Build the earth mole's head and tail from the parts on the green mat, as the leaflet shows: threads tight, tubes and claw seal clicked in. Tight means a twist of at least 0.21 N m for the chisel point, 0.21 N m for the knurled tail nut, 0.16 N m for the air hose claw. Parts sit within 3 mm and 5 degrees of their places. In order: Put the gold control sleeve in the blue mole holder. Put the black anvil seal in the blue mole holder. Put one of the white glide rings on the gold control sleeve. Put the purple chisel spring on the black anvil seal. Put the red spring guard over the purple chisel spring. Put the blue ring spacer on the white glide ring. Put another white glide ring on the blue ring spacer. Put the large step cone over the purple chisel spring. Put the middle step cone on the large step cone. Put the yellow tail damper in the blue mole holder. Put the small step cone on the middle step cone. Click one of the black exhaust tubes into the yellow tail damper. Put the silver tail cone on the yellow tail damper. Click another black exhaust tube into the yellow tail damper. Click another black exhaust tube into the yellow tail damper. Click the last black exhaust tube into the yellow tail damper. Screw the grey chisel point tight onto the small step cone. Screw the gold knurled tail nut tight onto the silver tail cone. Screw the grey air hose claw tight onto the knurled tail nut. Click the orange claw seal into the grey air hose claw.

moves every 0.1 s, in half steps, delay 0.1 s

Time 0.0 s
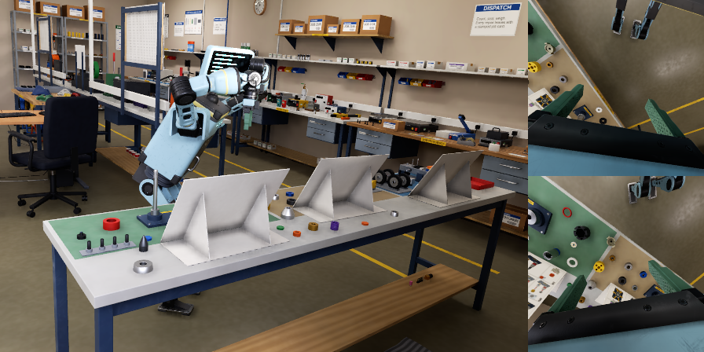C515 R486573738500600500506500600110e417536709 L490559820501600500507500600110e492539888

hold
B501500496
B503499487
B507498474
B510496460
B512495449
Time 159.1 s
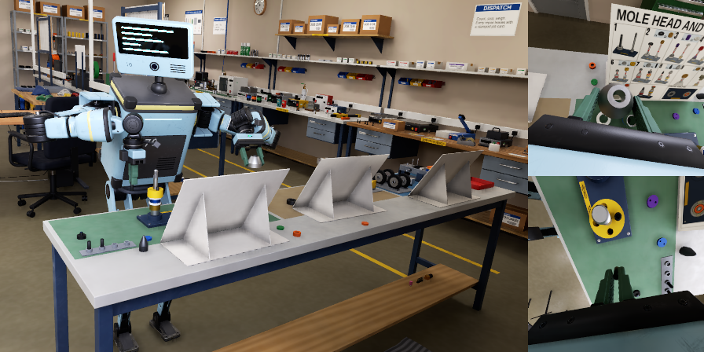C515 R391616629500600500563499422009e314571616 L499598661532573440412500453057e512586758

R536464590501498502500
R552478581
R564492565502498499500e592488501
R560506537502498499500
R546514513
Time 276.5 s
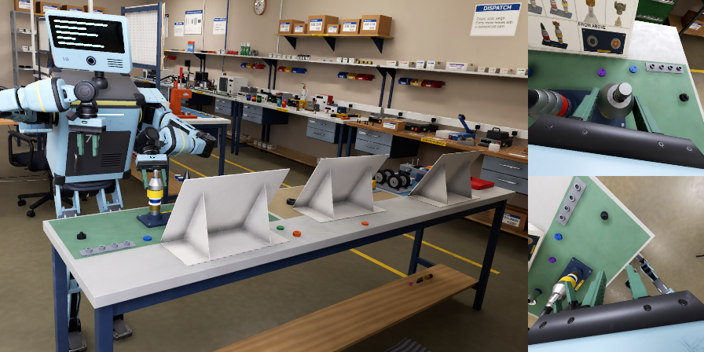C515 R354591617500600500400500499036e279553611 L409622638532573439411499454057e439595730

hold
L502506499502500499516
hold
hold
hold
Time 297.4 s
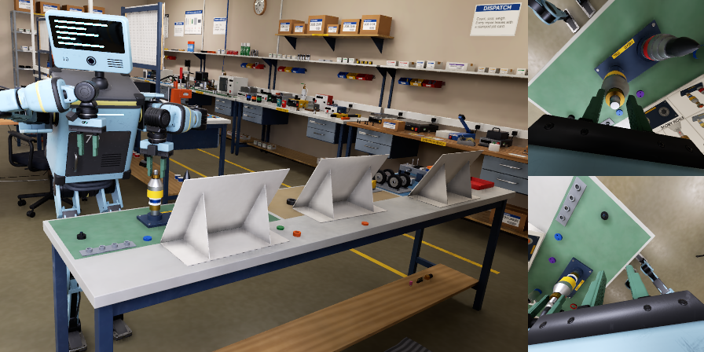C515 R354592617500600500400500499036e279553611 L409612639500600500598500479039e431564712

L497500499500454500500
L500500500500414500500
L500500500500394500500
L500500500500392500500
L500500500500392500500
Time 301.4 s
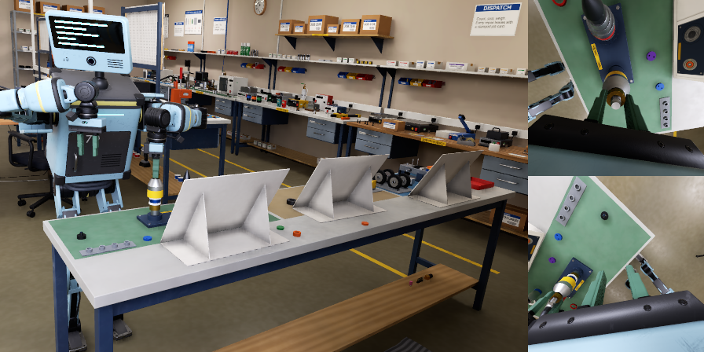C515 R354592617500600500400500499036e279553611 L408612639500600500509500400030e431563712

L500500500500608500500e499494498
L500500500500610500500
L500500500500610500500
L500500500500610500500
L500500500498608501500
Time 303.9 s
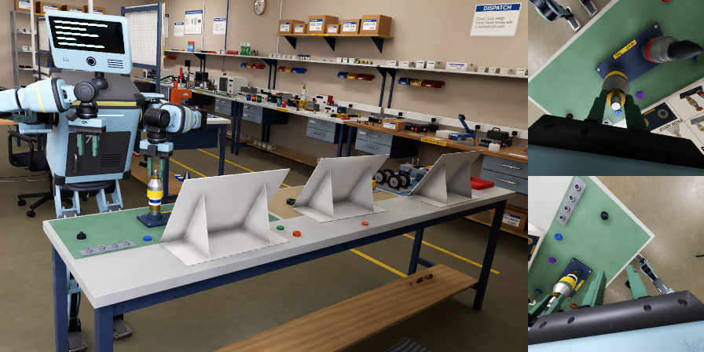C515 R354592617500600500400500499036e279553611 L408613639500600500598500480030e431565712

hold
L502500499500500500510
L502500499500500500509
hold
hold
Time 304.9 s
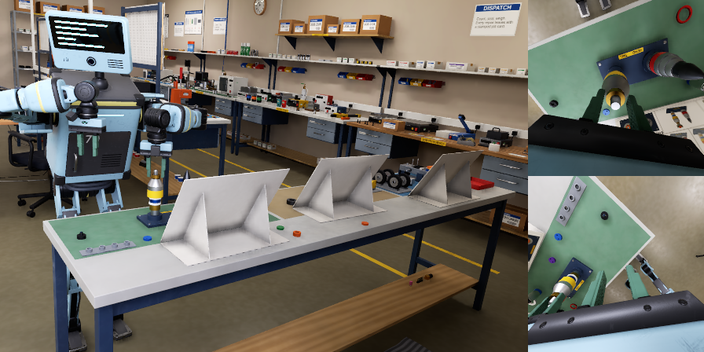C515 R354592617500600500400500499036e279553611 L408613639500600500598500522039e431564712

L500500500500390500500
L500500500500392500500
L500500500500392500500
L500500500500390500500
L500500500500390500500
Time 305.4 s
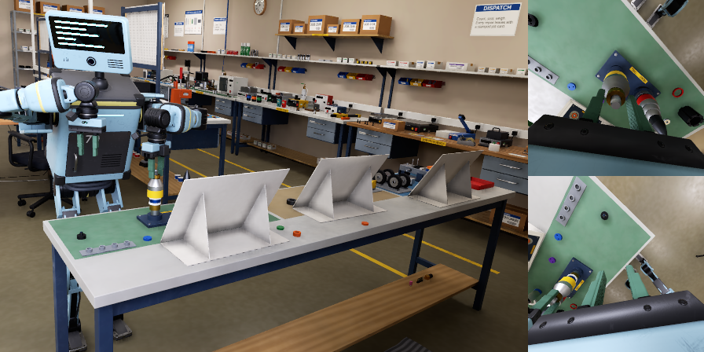C515 R354592617500600500400500499036e279553611 L408613639500600500531500595039e431564712

L500500500500392500500
L500500500500392500500
L500500500500390500500
L500500500500390500500
L500500500500392500500
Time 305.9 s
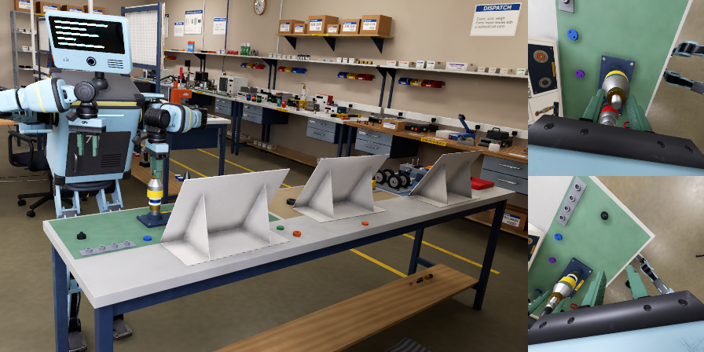C515 R354592617500600500400500499036e279553611 L408613639500600500434500575039e431564712

L500500500500392500500
L500500500500392500500
L500500500500390500500
L500500500500392500500
L500500500500390500500
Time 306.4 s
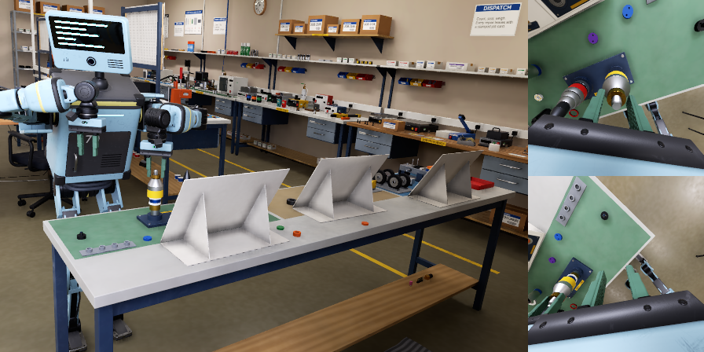C515 R354592617500600500400500499036e279553611 L409613639500600500404500472039e432564712

L500500500500392500500e498490497
L500500500502390499500
L500500500500390500500
L500500500500392500500
L500500500500392500500
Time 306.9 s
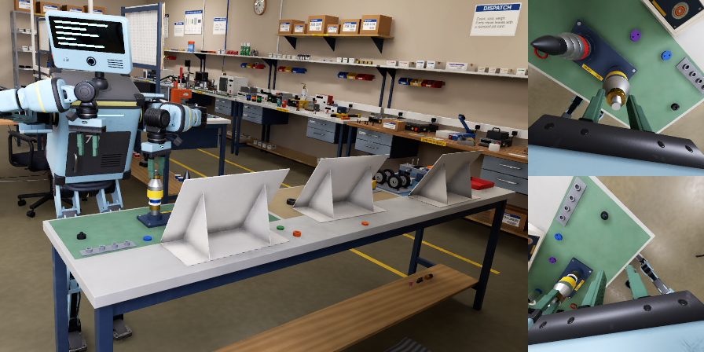C515 R354592617500600500400500499036e279553611 L408613639500600500474500403039e431563712

L500500500500390500500
L500500500500416500500
L500500500500460500500
hold
hold
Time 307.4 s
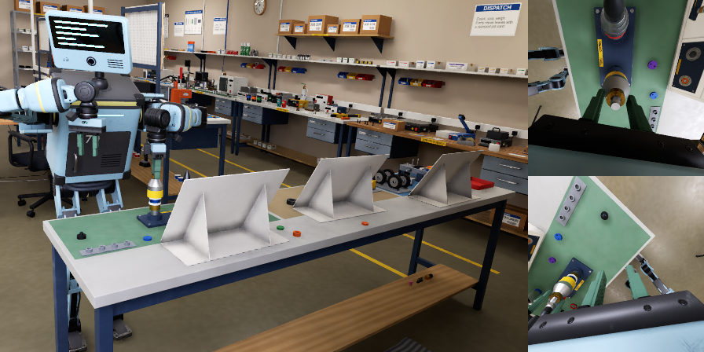C515 R354592617500600500400500499036e279553611 L408613639500600500542500409039e431562712

L500500500500500500461
hold
hold
hold
L500500500500526500500
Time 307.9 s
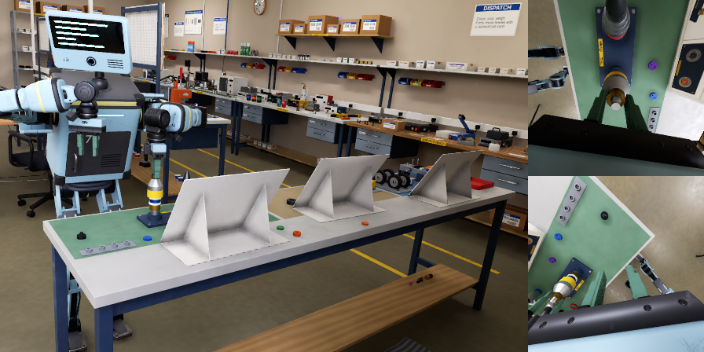C515 R354592617500600500400500499036e279553611 L408613639500600500542500409031e431562712

L500500500500570500500
L500500500500598500500
L500500500500606500500
L500500500500610500500
L500500500500608500500
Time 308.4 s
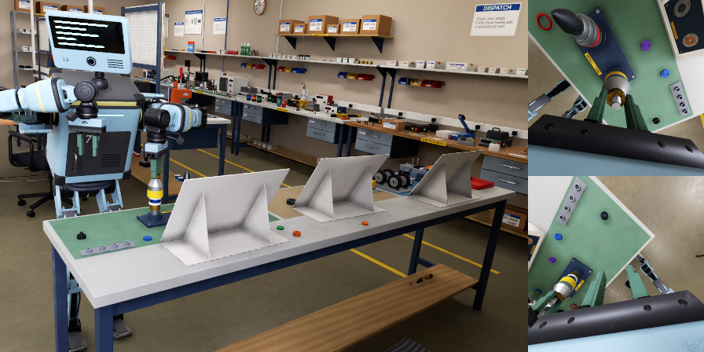C515 R354592617500600500400500499036e279553611 L408613639500600500479500402031e431563712

L500500500500610500500
L500500500500610500500
L500500500500610500500
L501500502500610500500
L501500502500610500500e501494502
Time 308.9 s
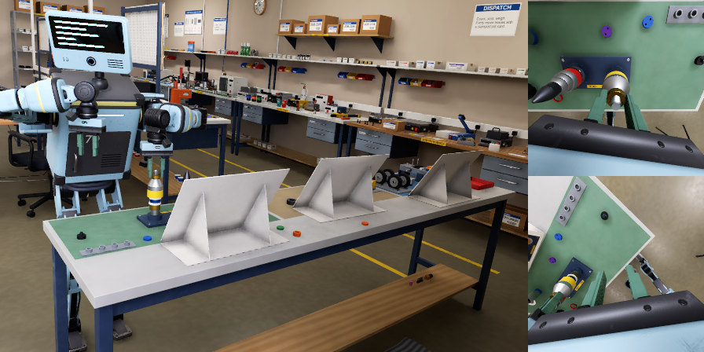C515 R354592617500600500400500499036e279553611 L408613639500600500402500478031e431564712

L501500502500608500500
L501500502500608500500
L501500502500608500500
L501500502500610500500
L503500501500608500500
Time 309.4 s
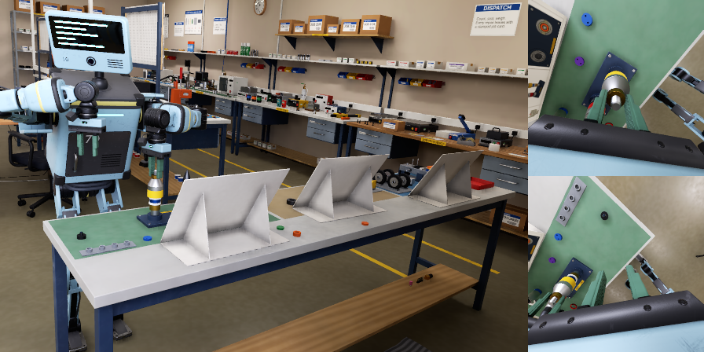C515 R354592617500600500400500499036e279553611 L408613639500600500424500565031e431564712

L503500501500610500500
L503500501500610500500
L503500501500610500500
L503500501500608500500
L503500501500606500500
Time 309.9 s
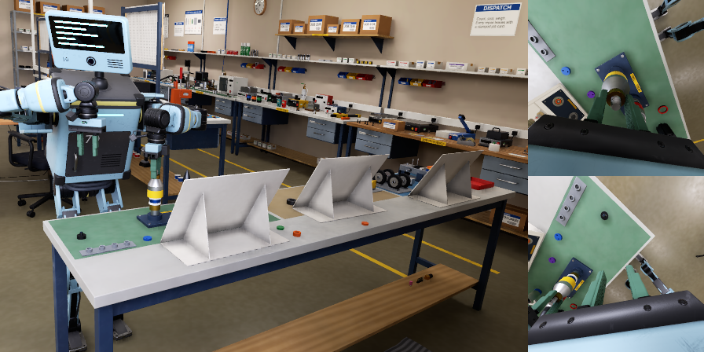C515 R354592617500600500400500499036e279553611 L408613639500600500517500598031e431565712

L502500499500608500500
L502500499500608500500
L502500499500608500500e499494498
L502500499500610500500
L502500499500610500500
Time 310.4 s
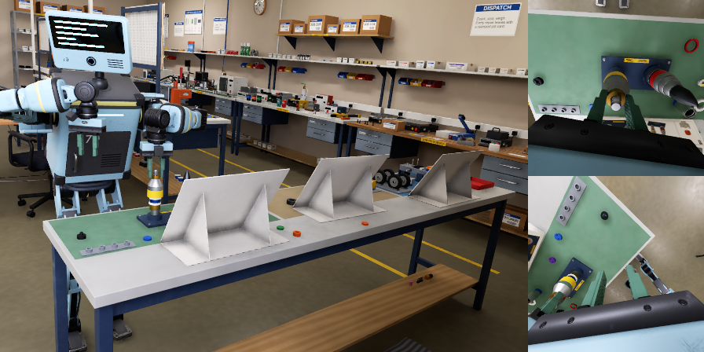C515 R354592617500600500400500499036e279553611 L408613639500600500593500537031e431565712

L502500499500584500500
L502500499500540500500
hold
hold
L502500499500498500510
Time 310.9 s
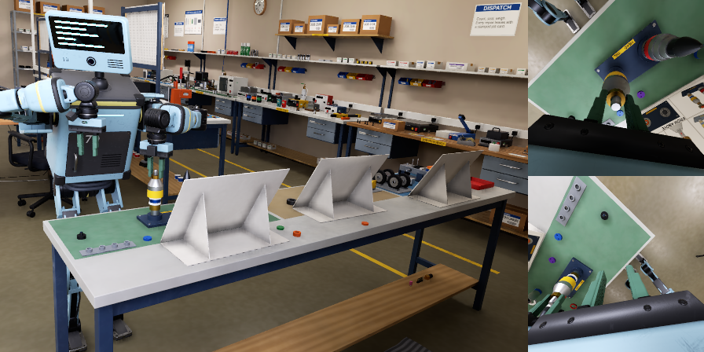C515 R354592617500600500400500499036e279553611 L408613639500600500598500478031e431565712

L502500499500498500508
hold
hold
L497500499500492500500
L497500499500456500500
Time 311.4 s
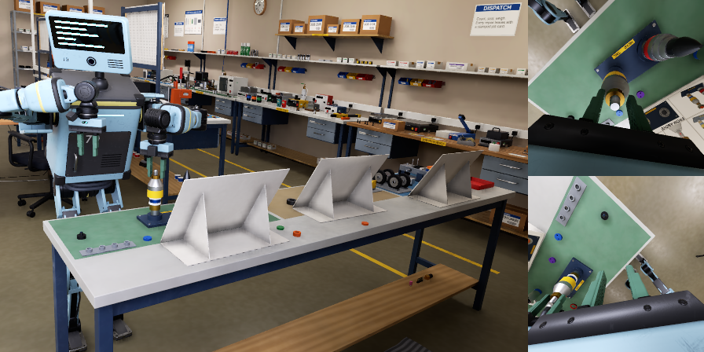C515 R354592617500600500400500499036e279553611 L409613639500600500598500479039e431565712

L500500500500414500500
L500500500500394500500
L500500500500390500500
L500500500500390500500
L500500500500392500500
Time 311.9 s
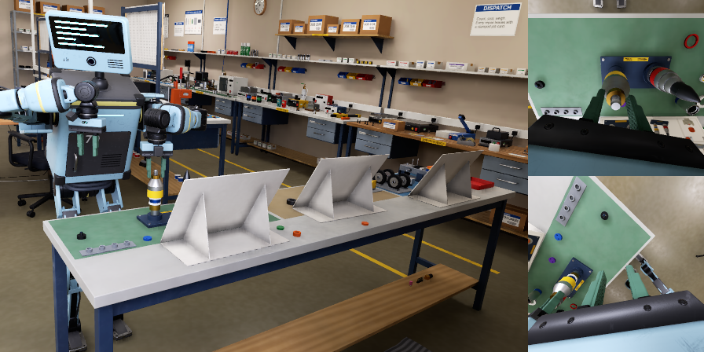C515 R354592617500600500400500499036e279553611 L408613639500600500580500560039e431565712

L500500500500392500500
L500500500500392500500
L500500500500392500500
L500500500500392500500e500492500
L500500500500390500500
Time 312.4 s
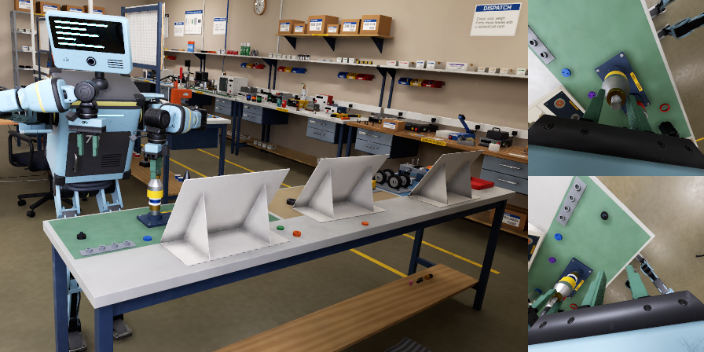C515 R354592617500600500400500499036e279553611 L408613639500600500501500600039e431565712

L500500500500392500500
L501500502500392500500
L500500500500390500500
L500500500500392500500
L500500500500392500500
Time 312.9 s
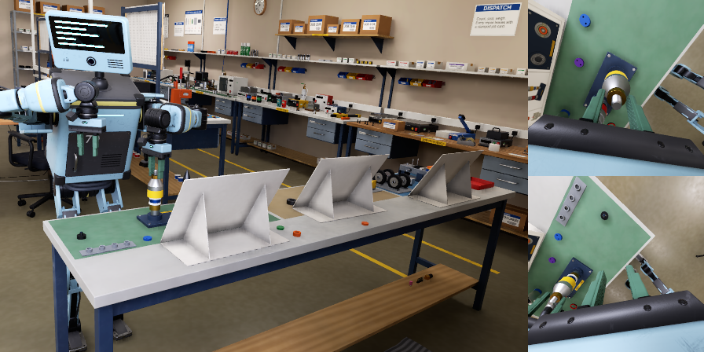C515 R354592617500600500400500499036e279553611 L409613639500600500414500552039e431564712

L500500500502390499500
L500500500502390499500
L500500500500390500500
L500500500500392500500
L500500500500392500500
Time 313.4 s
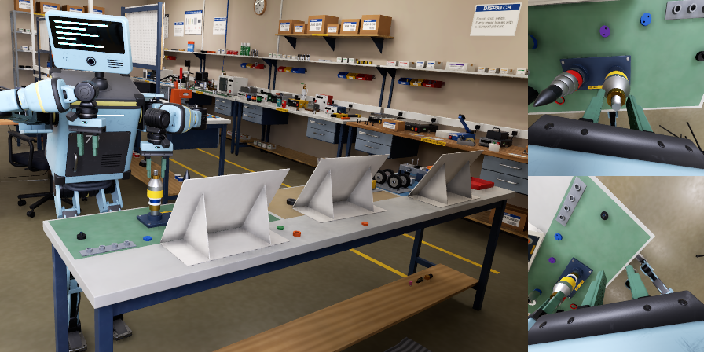C515 R354592617500600500400500499036e279553611 L409613639500600500417500444039e431564712

L500500500500392500500
L500500500500390500500
L500500500500392500500
L500500500502392499500
L500500500502398499500
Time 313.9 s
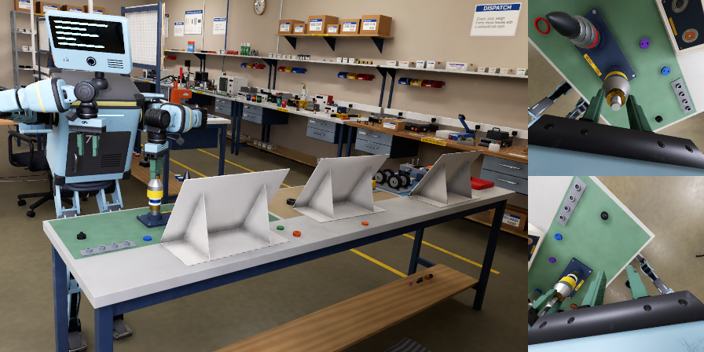C515 R354592617500600500400500499036e279553611 L408613639500600500494500400039e432564712

L500500500500436500500
L500500500
hold
L500500500500500500461
hold
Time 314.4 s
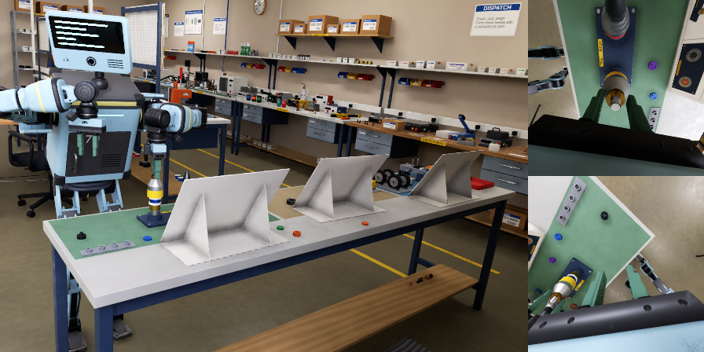C515 R354592617500600500400500499036e279553611 L409613639500600500542500409039e431563712

hold
hold
L499500498500508500500
L499500498500546500500
L499500498500588500500
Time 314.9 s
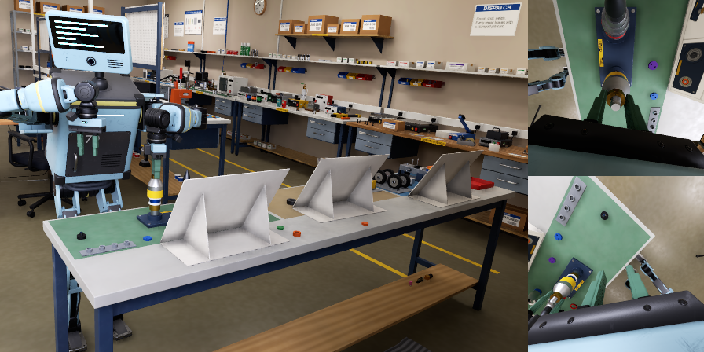C515 R354592617500600500400500499036e279553611 L409613639500600500540500408031e431563712

L500500500500606500500
L500500500500608500500e500496500
L500500500500608500500
L500500500500610500500
L498500501500610500500
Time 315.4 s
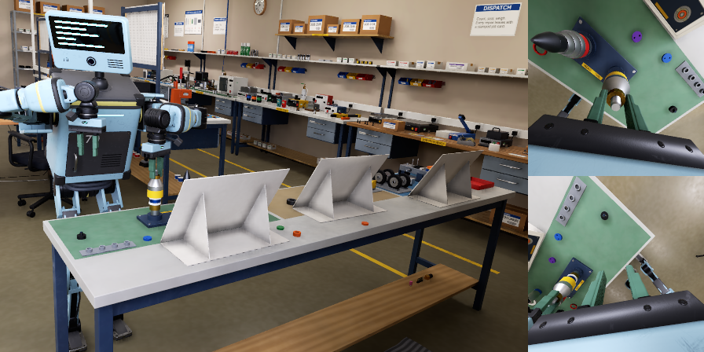C515 R354592617500600500400500499036e279553611 L409613639500600500450500413031e431563712

L498500501500608500500
L501500502500608500500
L501500502500610500500
L501500502500608500500
L501500502500608500500
